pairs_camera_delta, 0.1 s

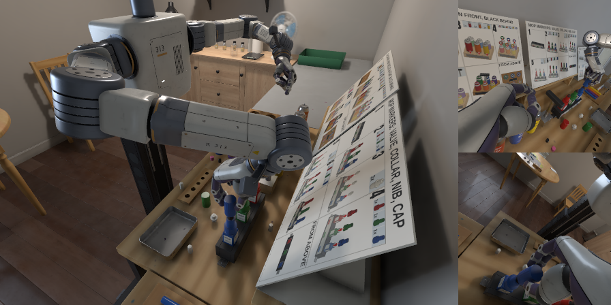R 3 115 532, 1 80 60, -84 -32 44, 21, tips 15 29 124, 24 65 125, 6 64 125, -10 43 56, -22 41 51. L 161 -227 835, -56 83 -3, -68 -43 59, 0, tips 33 -78 95, 28 -110 121, 5 -40 64, -9 -38 59, -22 -37 55. Base. Camera 601, -1 -80 -60

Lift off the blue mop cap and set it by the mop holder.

R: position x=-9 y=+0 z=-11 rotation rx=+0.1 ry=+7.3 rz=+5.5 grip=-15 thumb thumb_x=+0 thumb_y=+17 thumb_z=-5 index index_x=-1 index_y=-7 index_z=-3 middle middle_x=+0 middle_y=-9 middle_z=-4 ring ring_x=+0 ring_y=+0 ring_z=+0 little little_x=+0 little_y=+0 little_z=+0 | L: position x=+0 y=+0 z=+0 thumb thumb_x=+0 thumb_y=+0 thumb_z=+0 index index_x=+0 index_y=+0 index_z=+0 middle middle_x=+0 middle_y=+0 middle_z=+0 ring ring_x=+0 ring_y=+0 ring_z=-1 little little_x=+0 little_y=+0 little_z=+0 | base forward=+0 left=+0 turn_left=+0.0
